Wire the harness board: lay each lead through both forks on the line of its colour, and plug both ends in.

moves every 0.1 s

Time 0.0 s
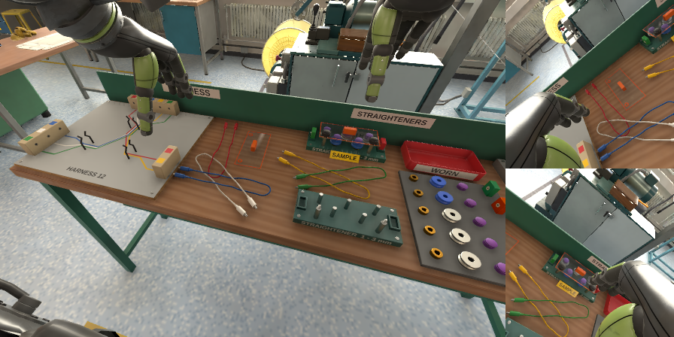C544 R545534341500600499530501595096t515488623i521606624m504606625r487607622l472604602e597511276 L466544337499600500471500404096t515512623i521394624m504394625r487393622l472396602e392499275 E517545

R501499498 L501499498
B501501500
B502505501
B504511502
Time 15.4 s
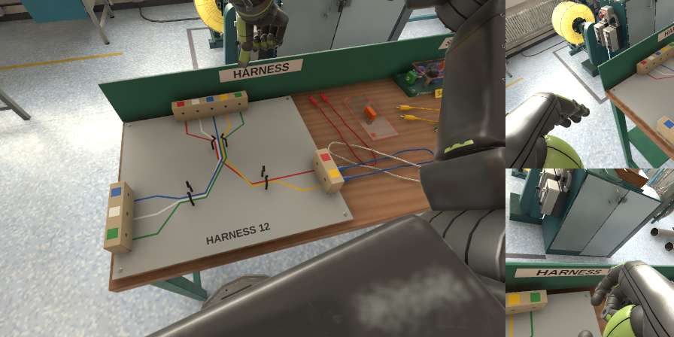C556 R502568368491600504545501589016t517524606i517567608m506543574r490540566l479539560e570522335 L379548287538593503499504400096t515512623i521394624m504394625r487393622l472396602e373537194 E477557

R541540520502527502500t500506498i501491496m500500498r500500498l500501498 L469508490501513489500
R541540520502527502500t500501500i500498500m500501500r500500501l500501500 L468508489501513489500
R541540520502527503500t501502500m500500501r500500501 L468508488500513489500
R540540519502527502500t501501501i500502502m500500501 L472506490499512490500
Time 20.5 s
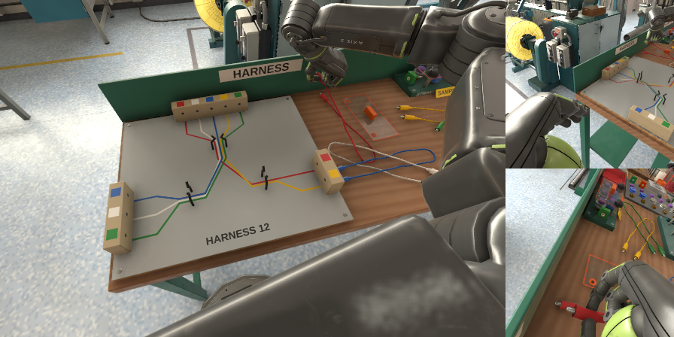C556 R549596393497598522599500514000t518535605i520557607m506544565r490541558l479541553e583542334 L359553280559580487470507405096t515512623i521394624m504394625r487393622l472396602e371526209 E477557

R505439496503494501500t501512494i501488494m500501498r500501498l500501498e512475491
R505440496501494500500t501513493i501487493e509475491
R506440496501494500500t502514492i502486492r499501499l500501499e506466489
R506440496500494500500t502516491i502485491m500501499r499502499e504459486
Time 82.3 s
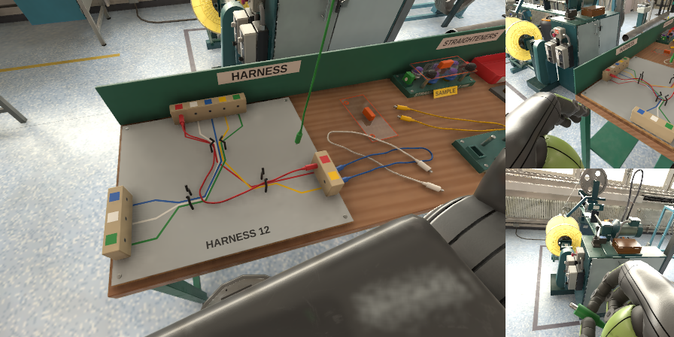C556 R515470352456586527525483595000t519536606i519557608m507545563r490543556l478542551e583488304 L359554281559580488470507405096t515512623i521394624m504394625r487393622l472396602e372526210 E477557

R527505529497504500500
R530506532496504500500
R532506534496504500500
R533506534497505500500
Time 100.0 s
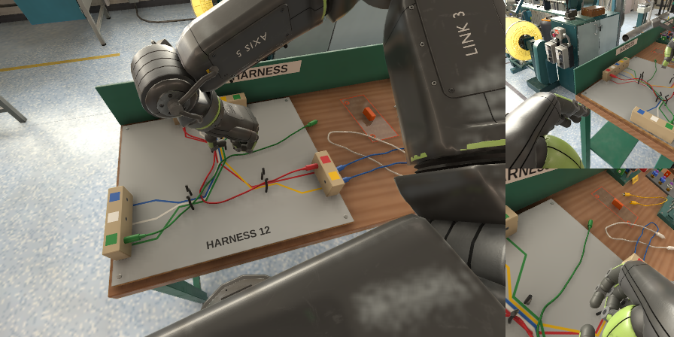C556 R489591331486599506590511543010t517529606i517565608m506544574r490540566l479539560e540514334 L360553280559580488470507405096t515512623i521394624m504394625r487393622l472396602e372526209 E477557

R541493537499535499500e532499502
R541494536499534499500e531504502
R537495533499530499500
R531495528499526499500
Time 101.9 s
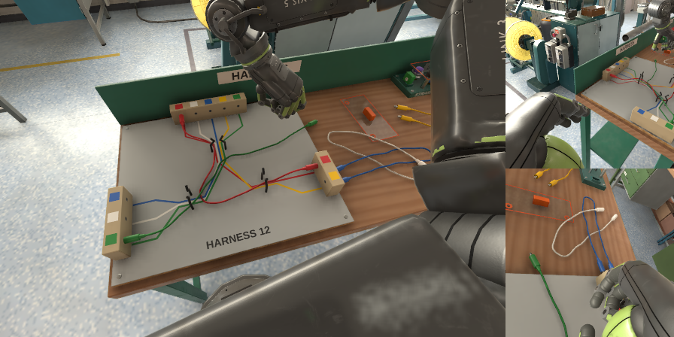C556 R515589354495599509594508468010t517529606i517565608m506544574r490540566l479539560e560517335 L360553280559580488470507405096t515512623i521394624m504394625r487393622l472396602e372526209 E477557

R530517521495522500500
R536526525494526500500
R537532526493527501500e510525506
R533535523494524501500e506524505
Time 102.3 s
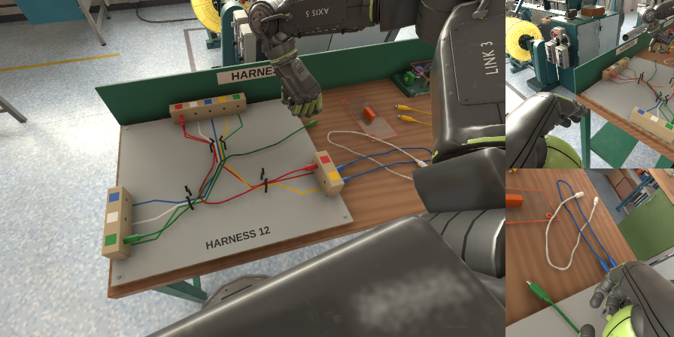C556 R531602365497600500573503432010t517529606i517565608m506544574r490540566l479539560e565527337 L359553280559580487470507405096t515512623i521394624m504394625r487393622l472396602e371526209 E477557

R526532518496518501500
R518524512498513501500
R510514507499508501500
R505506502
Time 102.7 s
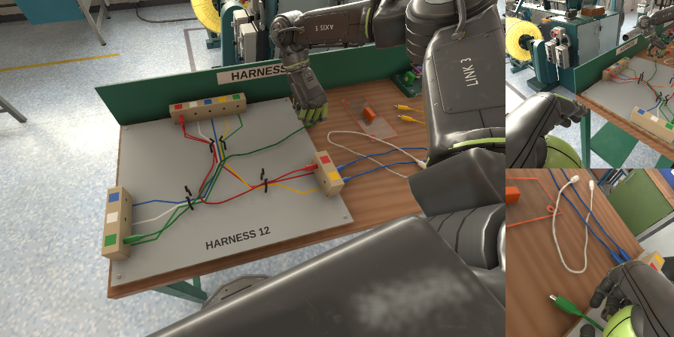C556 R537611370495600497560501420010t517529606i517565608m506544574r490540566l479539560e566535339 L359553280559580487470507405096t515512623i521394624m504394625r487393622l472396602e371526209 E477557

R502501500
hold
hold
R505502500
R509507501500501500500
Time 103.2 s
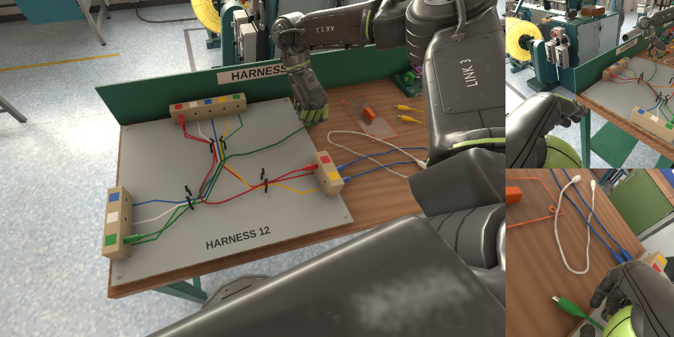C556 R539613370495600497560501420010t517529606i517565608m506544574r490540566l479539560e567535339 L359553280559580488470507405096t515512623i521394624m504394625r487393622l472396602e372526209 E477557

R512512501
R512515501500501499500
R508512501
R504508501500500500500
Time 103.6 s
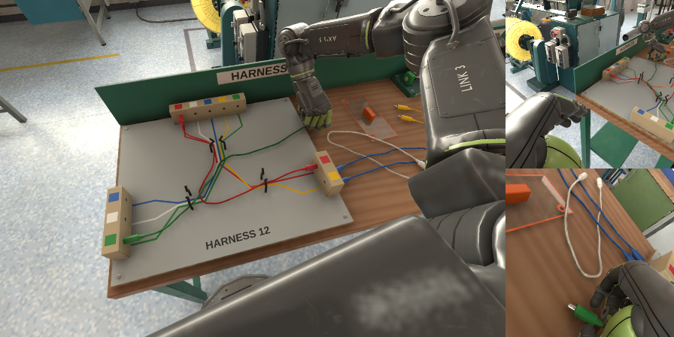C556 R542618371496600497559500419010t517529606i517565608m506544574r490540566l479539560e568538339 L359553280559580487470507405096t515512623i521394624m504394625r487393622l472396602e371526209 E477557

R502503500
hold
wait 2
Rt501504500i501495500
hold
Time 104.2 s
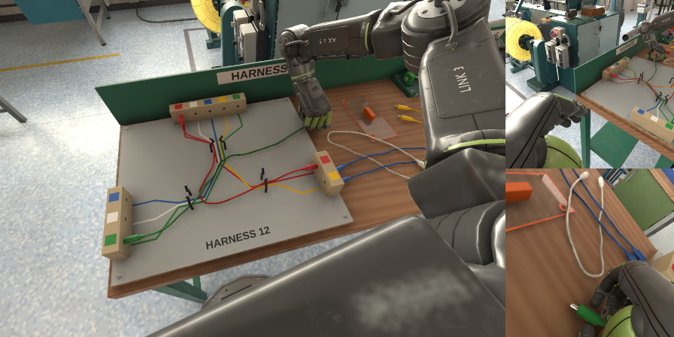C556 R543619371496600497559500419009t517530606i518564608m506544574r490540566l479539560e568539339 L359553280559580487470507405096t515512623i521394624m504394625r487393622l472396602e371526209 E477557

hold
Rt500502500i500495500
Ri500495500
Rt500498500i500495500
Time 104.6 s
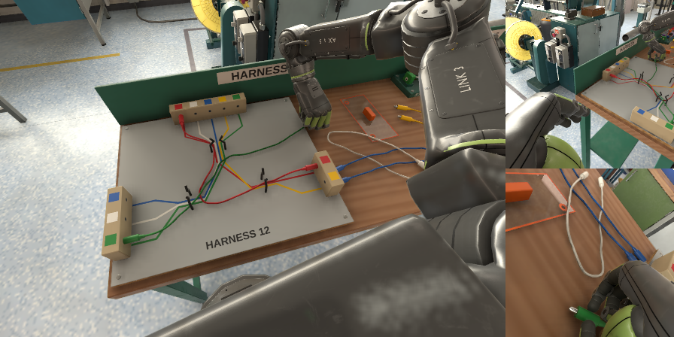C556 R543619371496600497559500419003t517533606i518559608m506544574r490540566l479539560e568539339 L359553280559580487470507405096t515512623i521394624m504394625r487393622l472396602e371526209 E477557

Ri500499500
Rt501508496i502492495m500500499r500500499l500500498
Rt502518491i503485489m501500497r500500497l500500497
Rt503524486i505479484l501500497
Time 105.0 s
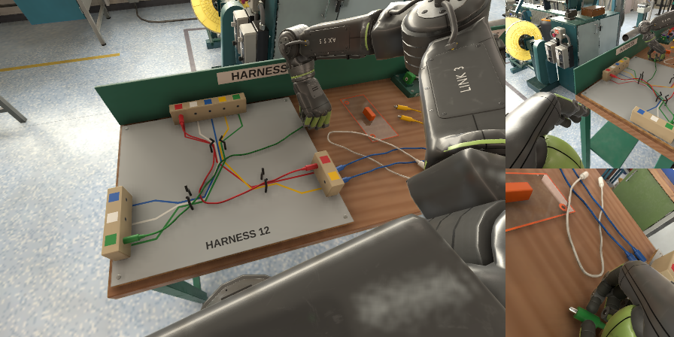C556 R543619371496600497559500419002t518533606i519556608m506544573r490540565l479539559e568539339 L359553280559580487470507405096t515512623i521394624m504394625r487393622l472396602e371526209 E477557

R501496499500499500500m500500497r500500497l501500497
R501489499500496500500t502523485i504478484m500500497r500500497
R500481499501491499500i505478483m500500497l500500497
R497475499502485498500m500500497r500500497
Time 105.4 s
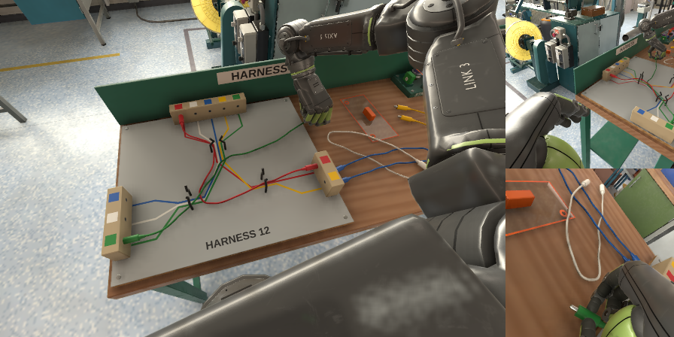C556 R542616371497600497562500422000t518535606i519556608m506544569r490540561l479539556e568536338 L359553280559580487470507405096t515512623i521394624m504394625r487393622l472396602e371526209 E477557

R493472498503478497500m500500497l500501498
R488474496504471497500m500500497r500501497l500501498
R485479496505466497500
R484483496505465497500m500500497l500501498e494479496
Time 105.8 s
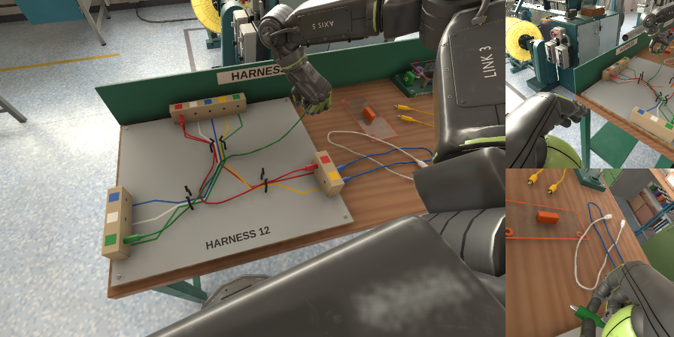C556 R537604370501600503590500456000t518536606i519556608m507544565r491540558l479540553e567528337 L359553280559580487470507405096t515512623i521394624m504394625r487393622l472396602e372526209 E477557

R484485496505464498500m500501498r499501499
R484486496506464499500
R484487495506464500500
R482487494506465501500m500501499r500501499l500501499
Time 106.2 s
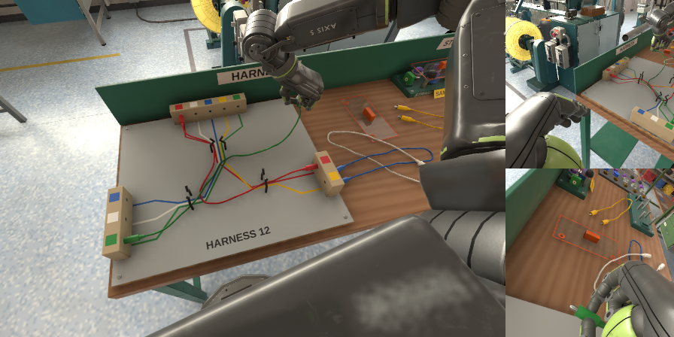C556 R530598369499599512599500510000t518536606i519556608m507545563r490541557l478541551e568520335 L359554280559580487470507405096t515512623i521394624m504394625r487393622l472396602e372526209 E477557

R477489490505465501500
R470493485505465502500e499488495
R461497479504467502500e491491499
R454501473503470502500e481495503
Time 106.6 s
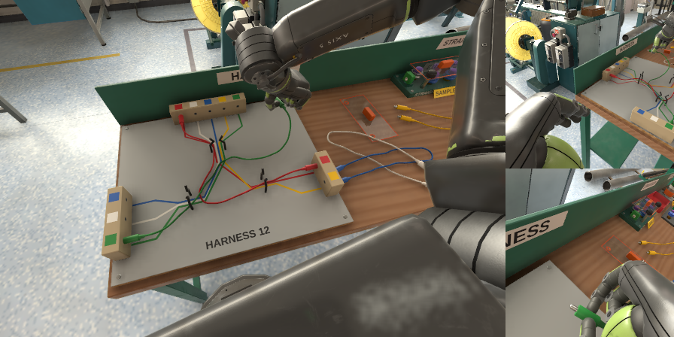C556 R515595363489598516581499559000t518536606i519556608m506545562r490542556l478542551e567516333 L359554280559580487470507405096t515512623i521394624m504394625r487393622l472396602e371526209 E477557

R450504468502476503500e469497505
R451505464502485503500
R453505462502497503500
R456506461501509503500
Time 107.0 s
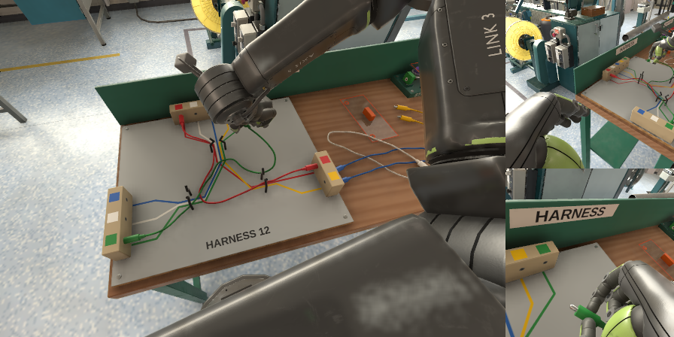C556 R493598348482597516565499576000t518536606i519556608m506545562r490542556l478542550e549515335 L359554280559580487470507405096t515512623i521394624m504394625r487393622l472396602e372526209 E477557

R461506464500519502500
R469506472500525501500
R478505484500527501500e454512492
R489505500500527501500
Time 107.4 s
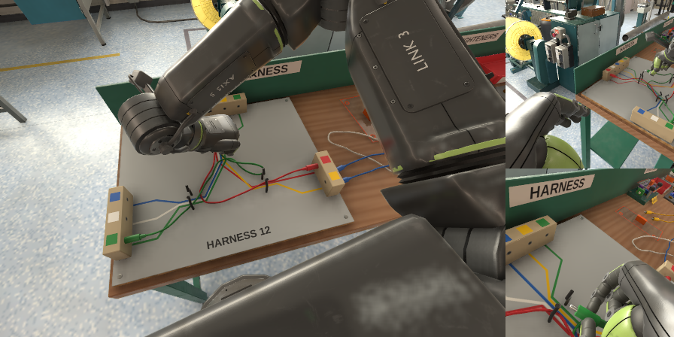C556 R479600337488597523587499550000t518536606i519556608m506545562r490542556l478542550e525520334 L360554280559580487470507405096t515512623i521394624m504394625r487393622l472396602e372526209 E477557

R495505515500522501500
R498505526500515501500
R498505529500509500500
R498505528
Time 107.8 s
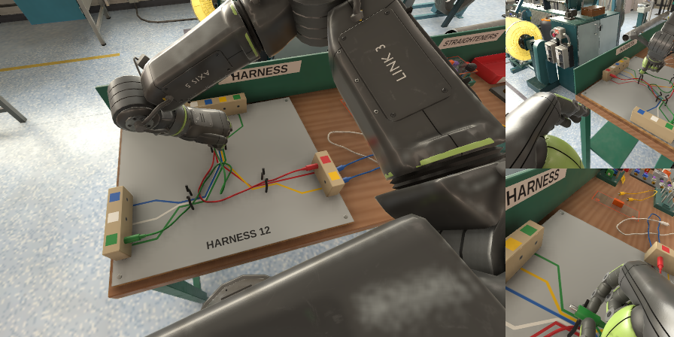C556 R477603347493597525597500526000t518536606i519556608m506545562r490542556l478542550e521525334 L360554281559580487470507405096t515512623i521394624m504394625r487393622l472396602e372526209 E477557

R497506525
R496506522
R497507519
R498507517
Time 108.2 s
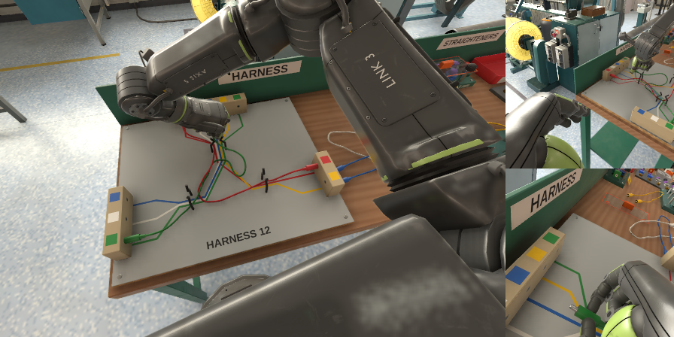C556 R475606357494597525597500526000t518536606i519556608m506545562r490542556l478542550e520529334 L360554280559580488470507405096t515512623i521394624m504394625r487393622l472396602e372526209 E477557

R499507515
R501509512
R503509510500500501500
R506508509
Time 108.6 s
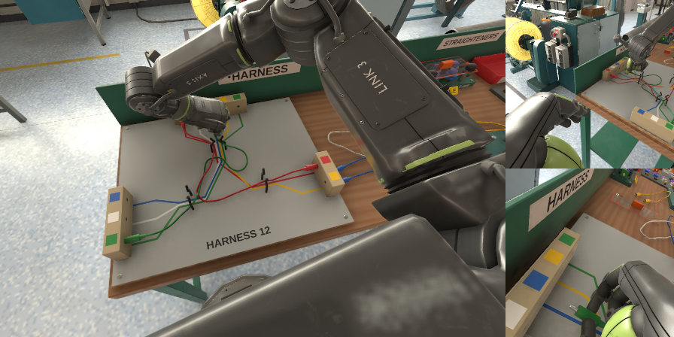C556 R475610363493597525597500526000t518536606i519556608m506545562r490542556l478542550e520532335 L360554280559580487470507405096t515512623i521394624m504394625r487393622l472396602e372526209 E477557

R510503508499500501500
R514497507497500502500
R518492506496500503500
R523489506495500504500
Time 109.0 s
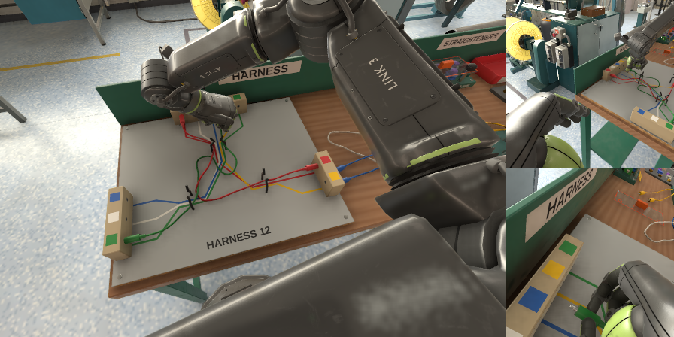C556 R479611366491597522597503526000t518536606i519556608m506545562r490542556l478542550e526531337 L360554280559580487470507405096t515512623i521394624m504394625r487393622l472396602e372526209 E477557

R526490507494500504500
R526494508494500503500
R523499508494499502500
R517503508496499501500
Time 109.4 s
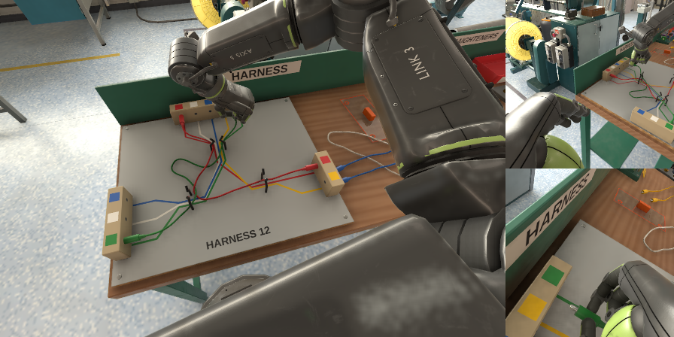C556 R490608369486598512596511525000t518536606i519556608m506545562r490542556l478542550e539529339 L360554280559580488470507405096t515512623i521394624m504394625r487393622l472396602e372526209 E477557

R511505506497500501500
R506505503
R503503501
hold
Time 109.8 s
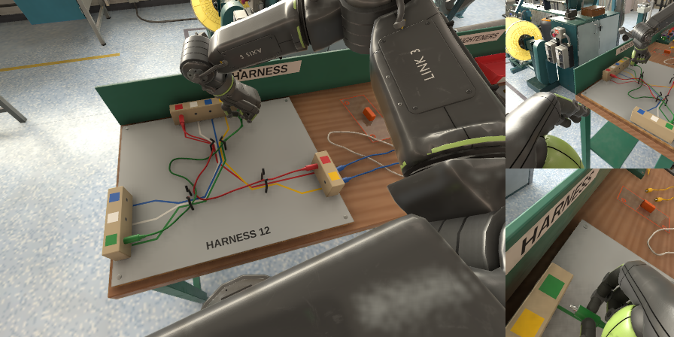C556 R493610371485598510596512525000t518536606i519556608m506545562r490542556l478542550e542531340 L360554280559580487470507405096t515512623i521394624m504394625r487393622l472396602e372526209 E477557

hold
hold
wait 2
R502500502502499500500
R502501504503498501500
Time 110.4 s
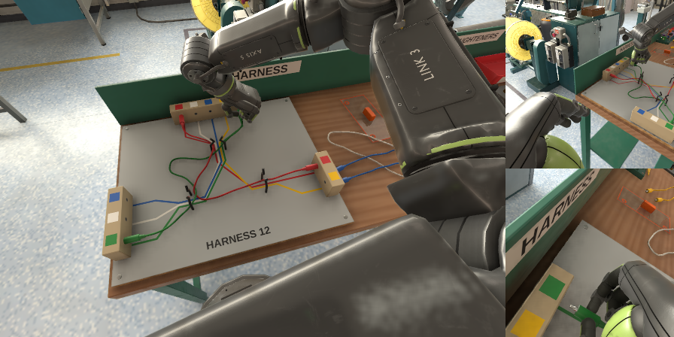C556 R493611371485598511596512526000t518536606i519556608m506545562r490542556l478542550e542531340 L360554280559580487470507405096t515512623i521394624m504394625r487393622l472396602e372526209 E477557

R501501506504497502500
R501501508504498501500
R500501508503500501500
R499500508501502501500
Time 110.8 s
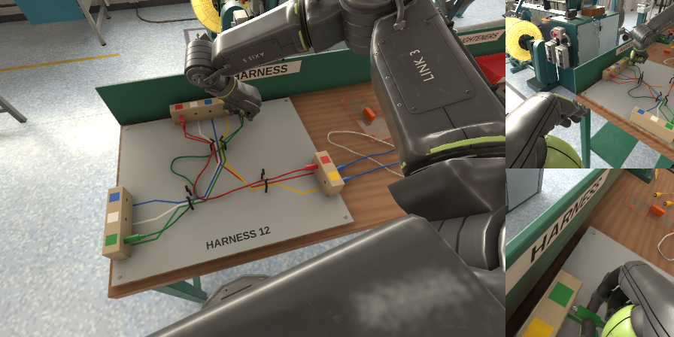C556 R493612375483597515595512529000t518536606i519556608m506545562r490542556l478542550e542531340 L360554280559580487470507405096t515512623i521394624m504394625r487393622l472396602e372526209 E477557

R498499508500504500500
R498499509500506500500
R498499511501507500500
R498500511501507500500
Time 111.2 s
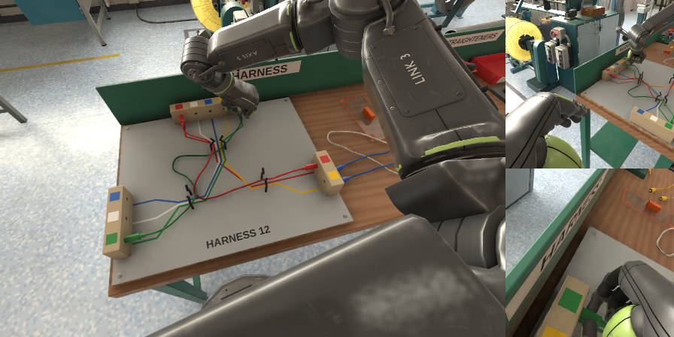C556 R491612378485598516597511521000t516536606i518557608m506545562r490542556l478542550e538533341 L360554281559580488470507405096t515512623i521394624m504394625r487393622l472396602e372526210 E477557

R498499511501506501500
R498500512500505501500
R498500512
hold
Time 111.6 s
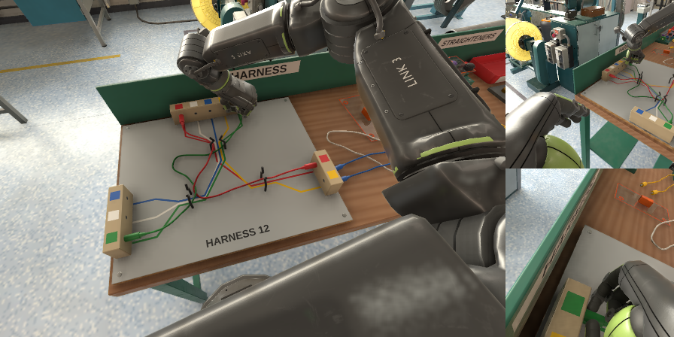C556 R491612379486598517598512515000t513537605i518557609m506545562r490542556l478542550e536534341 L360553281559580488470507405096t515512623i521394624m504394625r487393622l472396602e371526211 E477557

hold
Rt506517490i504482487r500501500
R499500509501499500500t502506497i501493496
R500499507501498500500t500499500i500501500r500499500
R501499504500496501500t501496501i500503500r500499500
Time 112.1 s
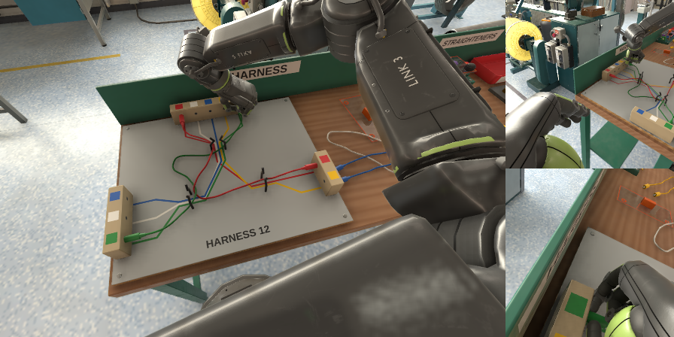C556 R491611380485597518598512517001t512536605i518558609m506545562r490542556l478542550e537534341 L360554281559580488470507405096t515512623i521394624m504394625r487393622l472396602e372526210 E477557

R503499499500495500500t501494501i499505500
R505496495500495500500t503491502i499508499m500499505r500500503l501498502
R507487493500495500500t505492501i499508499m500499506r500499503l500498505e508486498
R510477493500495500500t504498500i500503499m500500506r500499507l500499504e512481497
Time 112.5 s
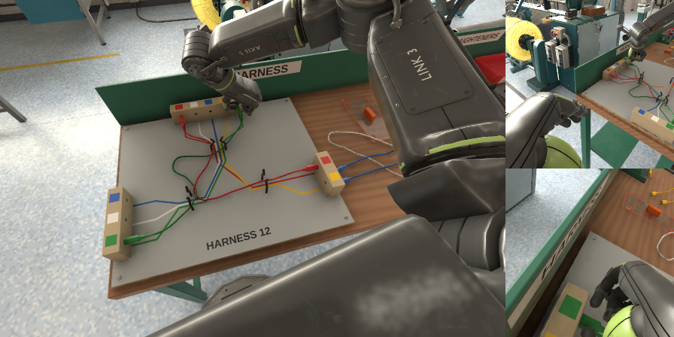C556 R493608377484597517596512524014t516526607i517567608m506544567r490541559l478540554e540530339 L360554280559580487470507405096t515512623i521394624m504394625r487393622l472396602e372526209 E477557

R517468498500493499500m500500506l500499506
R526463503499491499500i500498500m500499505
R537467508499488498500t501501500m500499504r500500502l501499504
R547475511499486498500m500499503r500500502
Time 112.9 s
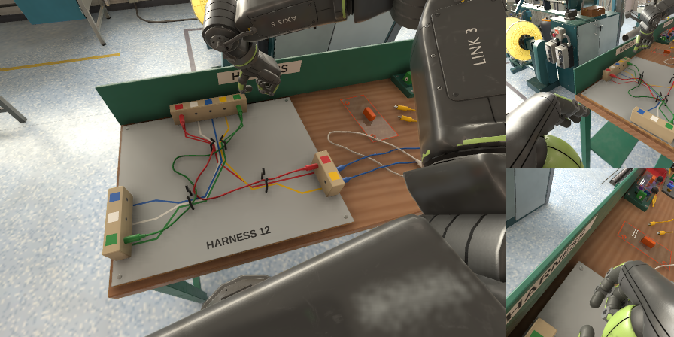C556 R503595379484598514593510536011t517528606i517565608m507544573r490540564l478539558e554521337 L360554280559580488470507405096t515512623i521394624m504394625r487393622l472396602e372526209 E477557

R554485513499483497500r500500502
R557492513500482497500
R558496512500482497500e561513483
R559498512500481497500e559520480
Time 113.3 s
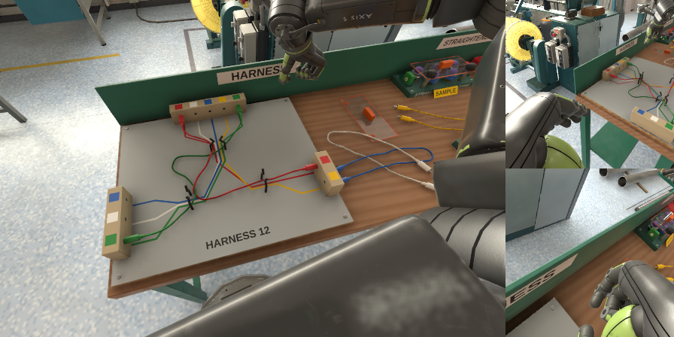C556 R530591385484598507578508562010t518529606i517565608m507543574r490540566l479539559e580522331 L359554280559580488470507405096t515512623i521394624m504394625r487393622l472396602e371526209 E477557

R560500512500481497500e557524475
R560499512501481496500e551523471
R560499512501481496500
R559499511501481497500e540526467
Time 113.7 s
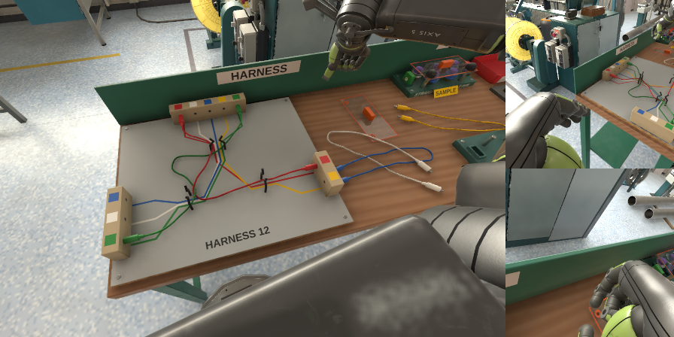C556 R555591390487599504557504582010t518529606i517565608m507543574r490540566l479539559e603532318 L359553280559580487470507405096t515512623i521394624m504394625r487393622l472396602e371526209 E477557

R559499511501481497500
R559500511501482496500
R553498510501483497500
R546499508501485498500
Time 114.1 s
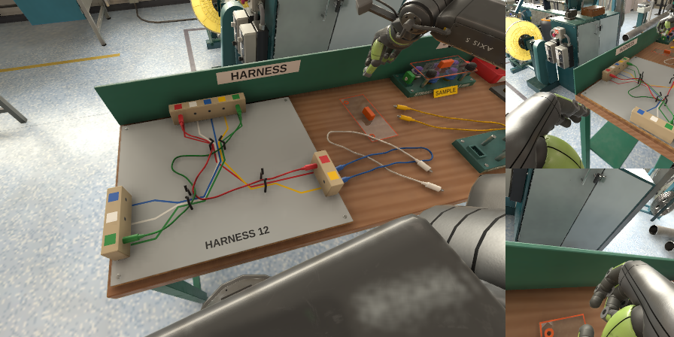C556 R579591395490599502533502594010t518529606i517565608m507543574r490540566l479539559e615542305 L359553280559580487470507405096t515512623i521394624m504394625r487393622l472396602e371526209 E477557

R532499506502490498500
R519499503501494498500
R509499501500497499500
hold
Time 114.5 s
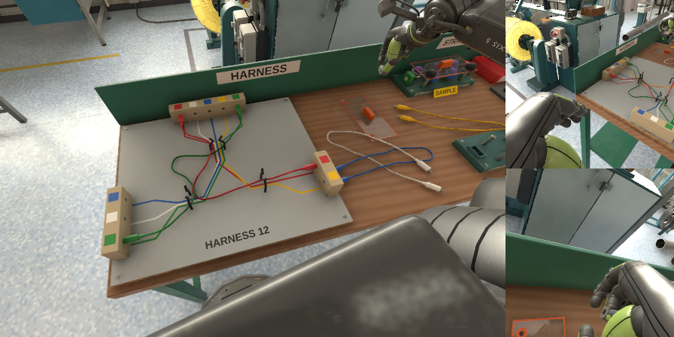C556 R587591396491600502525500597010t518529606i517565608m507543574r490540566l479539559e617544302 L359553280559580487470507405096t515512623i521394624m504394625r487393622l472396602e371526209 E477557

hold
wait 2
R499499499
hold
hold
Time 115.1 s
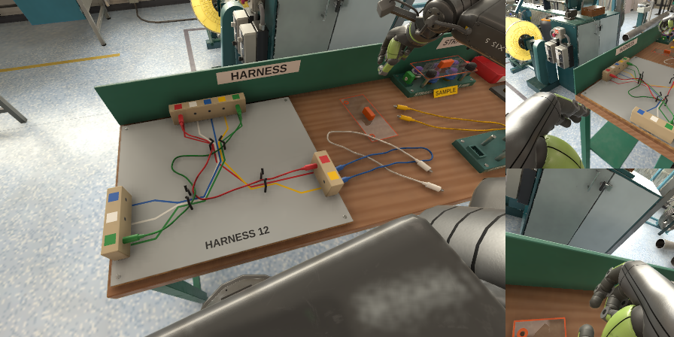C556 R586591396491600502525500597010t518529606i517565608m507543574r490540566l479539559e617544302 L359553280559580487470507405096t515512623i521394624m504394625r487393622l472396602e371526209 E477557

hold
B497499495
B488496481
B478493464
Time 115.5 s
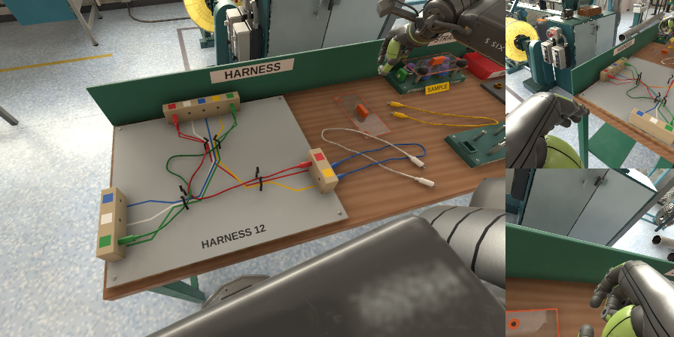C556 R587592396492600501525501597010t518529606i517565608m507543574r490540566l479539559e618544301 L359554280559579487470507405096t515512623i521394624m504394625r487393622l472396602e372526208 E477557

R504498495 B472491455
B473492458
R501499499 B481494472
hold
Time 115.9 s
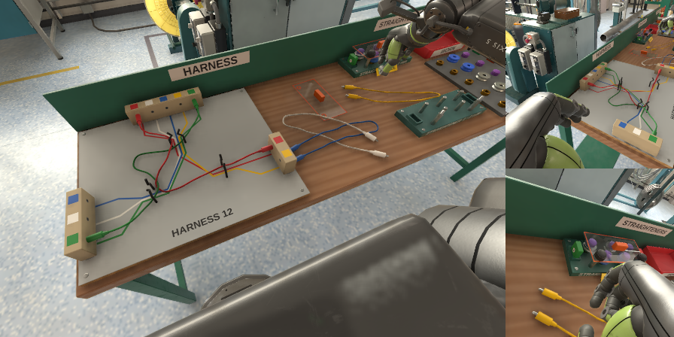C556 R586591396490600503525500597010t518529606i517565608m507543574r490540566l479539559e615544303 L359552280558580488470507405096t515512623i521394624m504394625r487393622l472396602e369526211 E477557

hold
hold
hold
hold
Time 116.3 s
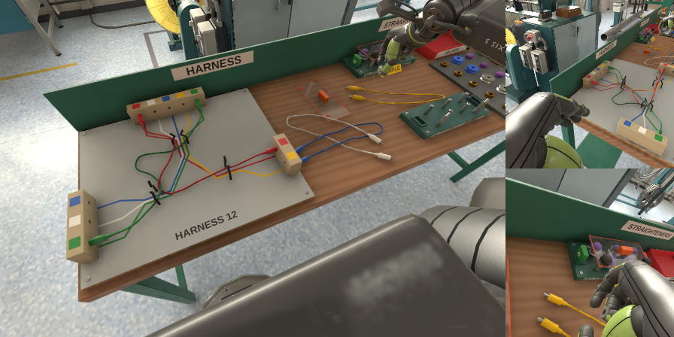C556 R587592396492600502525501597010t518529606i517565608m507543574r490540566l479539559e618544301 L359554280559580487470507405096t515512623i521394624m504394625r487393622l472396602e372526208 E477557

hold
hold
hold
hold
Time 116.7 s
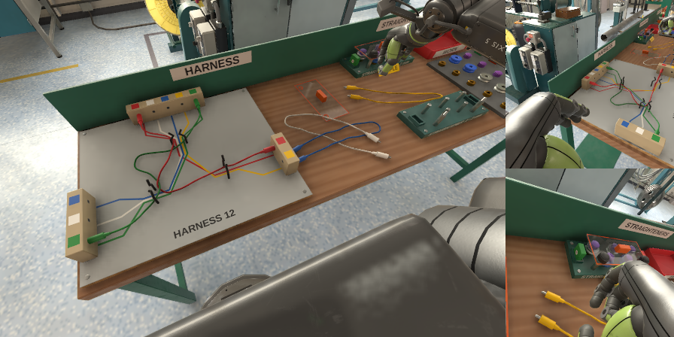C556 R586591396491600502525500597010t518529606i517565608m507543574r490540566l479539559e617544302 L359553280559580488470507405096t515512623i521394624m504394625r487393622l472396602e371526209 E477557

hold
R500504500
R501511499
R501522500
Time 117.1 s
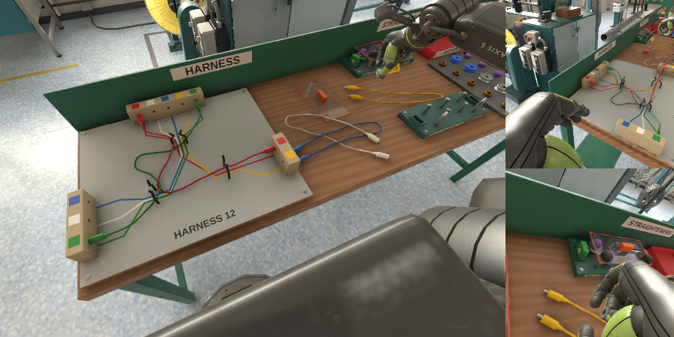C556 R586595396491600502525500597010t518529606i517565608m507543574r490540566l479539559e617544302 L359553280559580487470507405096t515512623i521394624m504394625r487393622l472396602e371526209 E477557

R501531501
R501535502
R501534502
R500525501
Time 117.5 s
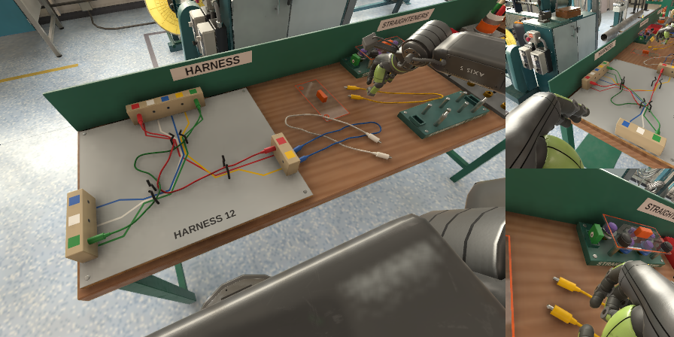C556 R587610397492600502525501597010t518529606i517565608m507543574r490540566l479539559e616545304 L359553280559580487470507405096t515512623i521394624m504394625r487393622l472396602e371526209 E477557

R500515500
R501506499
hold
R500498499
hold
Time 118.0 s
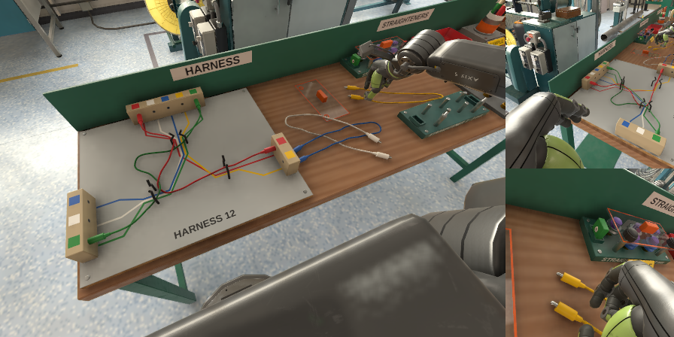C556 R587613397491600502525500597010t518529606i517565608m507543574r490540566l479539559e615545305 L359553280559580487470507405096t515512623i521394624m504394625r487393622l472396602e371526209 E477557

R500500500
R497504501
R494508503
R492513504501501500500
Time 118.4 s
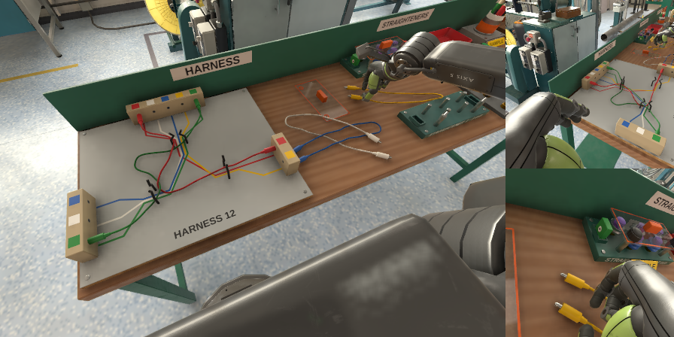C556 R585615398492600502525500597010t518529606i517565608m507543574r490540566l479539559e614545307 L359553280559580487470507405096t515512623i521394624m504394625r487393622l472396602e371526209 E477557

R492517504
R495514502
R498508501
R499503500
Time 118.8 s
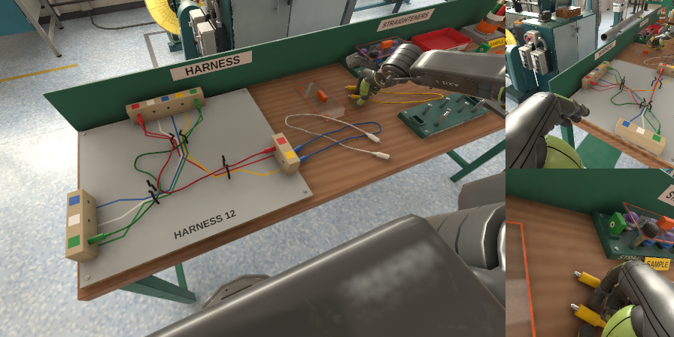C556 R583621399492600503526500596010t518529606i517565608m507543574r490540566l479539559e612545310 L359553280559580487470507405096t515512623i521394624m504394625r487393622l472396602e371526209 E477557

R500500499
hold
hold
hold
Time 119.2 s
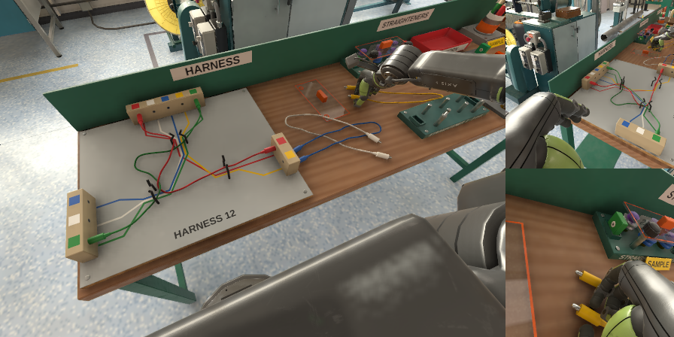C556 R583621400492600503526499597010t518529606i517565608m507543574r490540566l479539559e611545310 L359553280559580487470507405096t515512623i521394624m504394625r487393622l472396602e371526209 E477557

hold
Rt500504500i501495500
Rt500505500
Ri501495500
Ri500495500
